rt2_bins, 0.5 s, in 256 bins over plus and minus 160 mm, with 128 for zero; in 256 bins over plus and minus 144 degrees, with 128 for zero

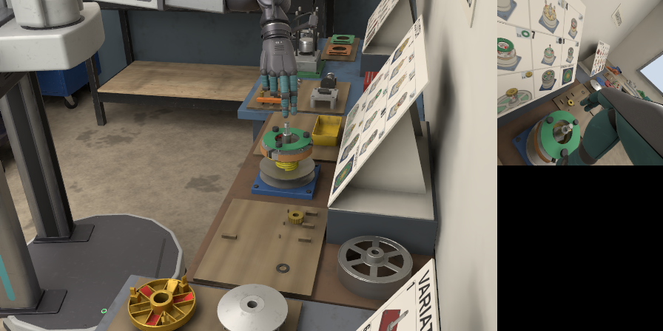R 642 -315 196, 1 -3 -100, 4 -100 3, 93, tips 16 -9 122, 23 103 119, 6 101 124, -9 31 78, -18 32 70. Base. Camera 573 -1400 660, -2 87 -50, 100 0 -4

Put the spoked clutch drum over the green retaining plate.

0 128 129 128 128 128 128 0 128 128 128 128 128 128 128 128 128 128 128 128 128 128 128 125 107 128
